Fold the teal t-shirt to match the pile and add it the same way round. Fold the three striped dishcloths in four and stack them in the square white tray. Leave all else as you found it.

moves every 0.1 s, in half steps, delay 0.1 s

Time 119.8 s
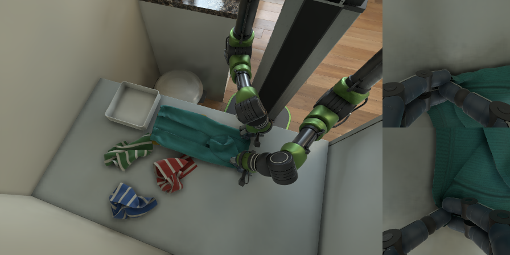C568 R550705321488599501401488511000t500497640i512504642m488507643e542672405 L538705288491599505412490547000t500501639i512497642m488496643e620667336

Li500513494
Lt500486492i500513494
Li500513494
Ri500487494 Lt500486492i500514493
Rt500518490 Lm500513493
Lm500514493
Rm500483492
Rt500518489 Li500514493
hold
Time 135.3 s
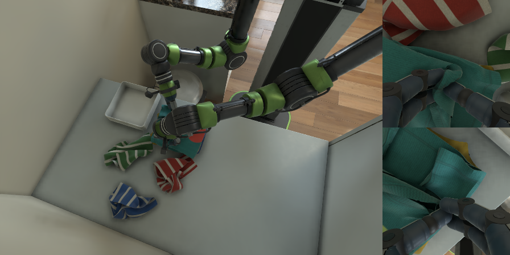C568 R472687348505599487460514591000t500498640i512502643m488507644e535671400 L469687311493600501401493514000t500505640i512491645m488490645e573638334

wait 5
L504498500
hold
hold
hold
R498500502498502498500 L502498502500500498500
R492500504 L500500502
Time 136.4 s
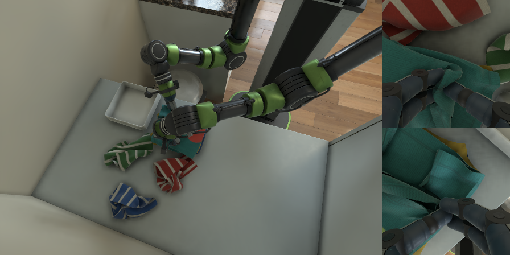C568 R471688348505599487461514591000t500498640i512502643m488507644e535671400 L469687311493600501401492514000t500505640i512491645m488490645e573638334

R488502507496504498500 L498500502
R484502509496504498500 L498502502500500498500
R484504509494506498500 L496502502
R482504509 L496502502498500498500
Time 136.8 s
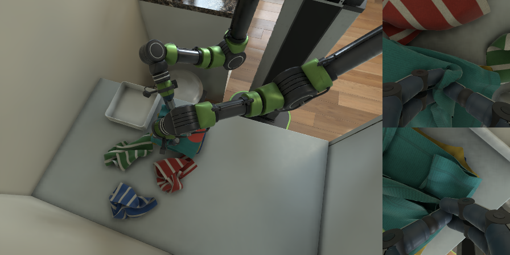C568 R470688349506599485462516591000t500498640i512502643m488507644e534671400 L468687311494600501401494514000t500505640i512491645m488490645e572637334

R482504509494506498500 L496500502498500498500
R482504509 L496500502498500496500
R484502509496504498500
R488502507496504498500 L498502502
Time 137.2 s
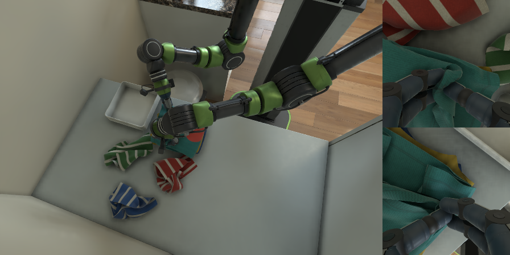C568 R467689350506598482465519592000t500498640i512502643m488507644e533671400 L467688312495600500401495514000t500505640i512491645m488490645e570635334

R492500504
hold
hold
hold
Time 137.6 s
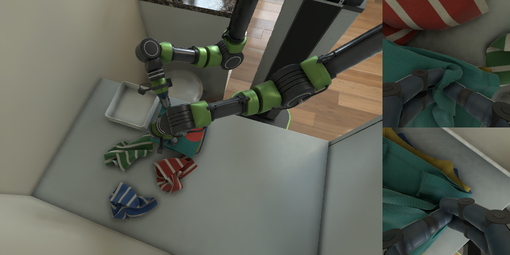C568 R465690350507598480467521592000t500498640i512502643m488507644e532671400 L467688312496600500401496514000t500505640i512491645m488490645e569634334

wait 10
L500496502t500484491i500517491m500517491
L498496502t500496498i500506496m500506496
L496496502500498502500t500514504i500490501m500491501
L494498502t500522505i500483502m500483502
L494498502500498504500t500523505i500482502m500481502
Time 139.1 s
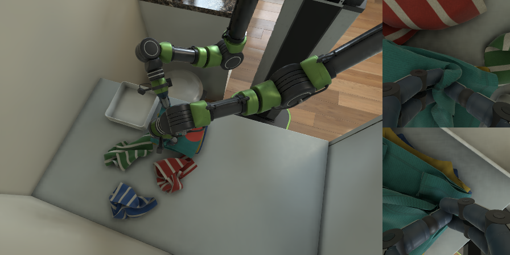C568 R465690350507598480467521592000t500498640i512502643m488507644e532671400 L466688312496600500401496514002t500508641i512488645m488489645e569633334

Rm500482491 L494496502500498504500i500488501m500489501
L494496504t500505500i500496500
L494496504500498504500
L494496504t500499500
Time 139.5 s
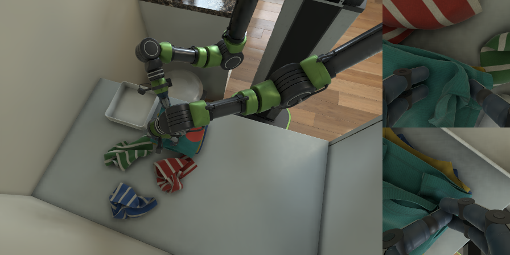C568 R465690350507598480467521592000t500498640i512502643m488507644e532671400 L465688312495600500401495513040t500530646i512472647m488473647e569633334

L494496502500498504500t500499500
L494496502
L494496502502498504500
L494498504
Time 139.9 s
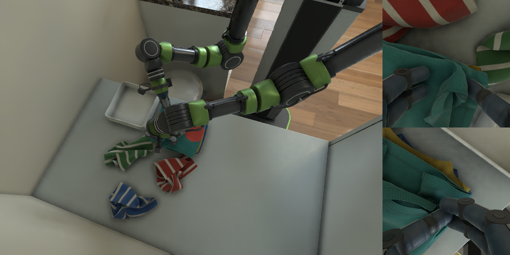C568 R465690350507598480467521592000t500498640i512502643m488507644e532671400 L463688312493600500401493512039t500529646i512472647m488473647e568632334

L494498504500498502500
L496498502500498502500
L498496502
hold
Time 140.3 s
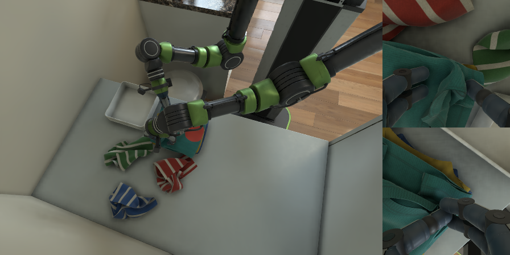C568 R465690350507598480467521592000t500498640i512502643m488507644e532671400 L462688313492600501401492511039t500529646i512472647m488473647e567631335

hold
L502498502500500502500t500504500i500497500m500496500
L500498504500498504500
L494496508500498506500t500503500i500497500
L491496513501496510500
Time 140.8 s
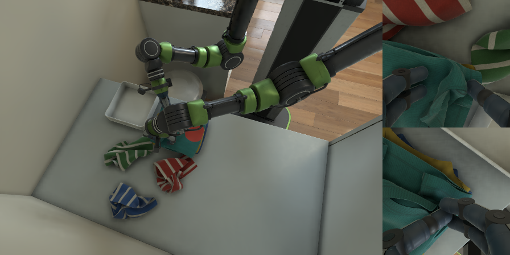C568 R465690350507598480467521592000t500498640i512502643m488507644e532671400 L462688313491600501401491511044t500531646i512471647m488470647e568631335

L487496515501496512500
L487498515501494512500
L485496515501494512500
L483496517501494512500
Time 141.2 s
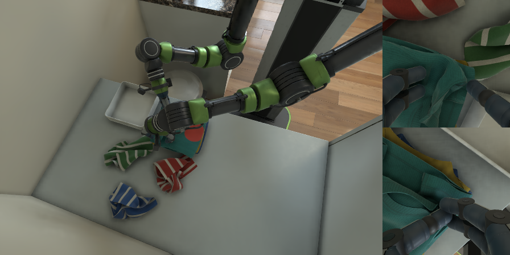C568 R465690350507598480467521592000t500498640i512502643m488507644e532671400 L459687315486599501401486509046t500532646i512469647m488469647e568633336

L483496517501496512500
L483496517501496512500
L483496517501496512500
L481496517501494512500
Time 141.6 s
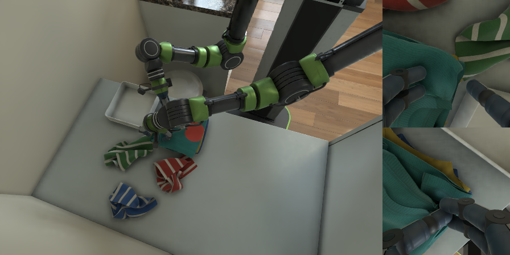C568 R465690350507598480467521592000t500498640i512502643m488507644e532671400 L456687317480598501402480506046t500532646i512469647m488469647e569634337

L481498517501494510500
L481498517501494510500
L479496517499496510500
L479496517499496510500
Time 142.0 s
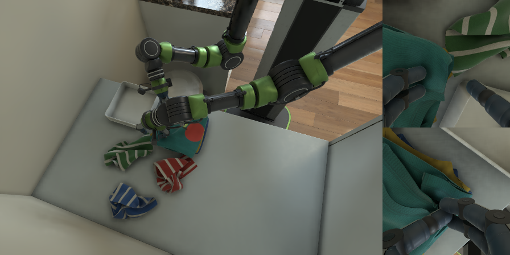C568 R465690350507598480467521592000t500498640i512502643m488507644e532671400 L453687320474597501403474503046t500532646i512469647m488469647e568634339

L483496517500496508500
L489496513
L494496508500498504500
hold
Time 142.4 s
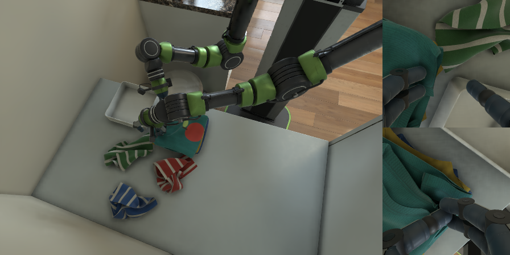C568 R465690350507598480467521592000t500498640i512502643m488507644e532671400 L449687322470595500405470501046t500532646i512469647m488469647e568633340

hold
hold
R500498502502500500500m500483492 L504494500
R500498504t500509495i500496497m500490495 L504492500500500502500
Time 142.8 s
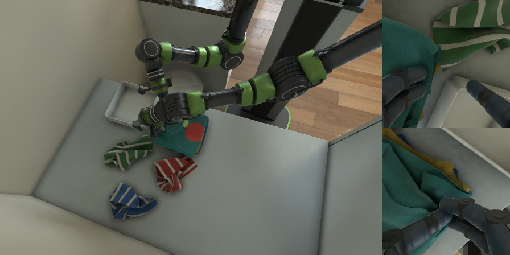C568 R465690350507598480467521592000t500498640i512502643m488507644e532671400 L449687322469595500405469500046t500532646i512469647m488469647e567633340

R498498506504500502500t500491502i500511502m500505500 L504488498
R498496506504500502500t500479505i500521504m500516503 L504486498
R496496506506500502500t500476505i500520504m500518503 L502484498500500502500
R496496506506500502500t500483503m500514502 L504484500500500502500
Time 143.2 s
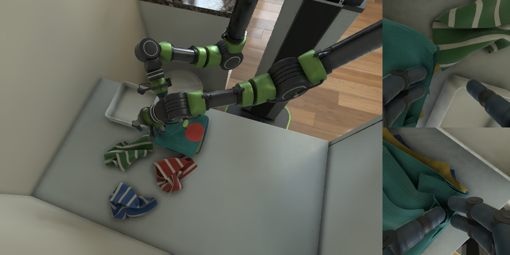C568 R464689351506598482467519592013t500485644i512515645m488515646e531671400 L449685322469595500405469500046t500532646i512469647m488469647e568634340

R496496506506500502500t500494501m500506501 L504484500
R498496506504500504500i500502500m500502500 L504484498500500502500
R498496508504500504500 L504484498
R498496508504502504500 L504486498500500502500
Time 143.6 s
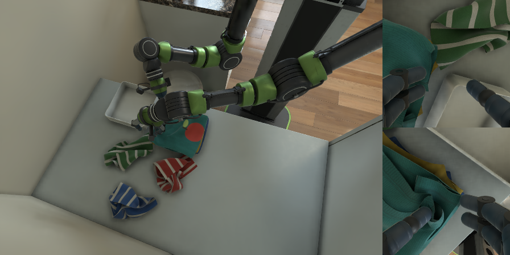C568 R463689352505599485467516593032t500475645i512524647m488524647e530671400 L449683322468595500405468500046t500532646i512469647m488469647e568634340

R498498508504502504500 L504484500500500504500
R496496506504502504500 L504484500
R498498506504502504500 L504484500
R498496506504502504500 L502486500
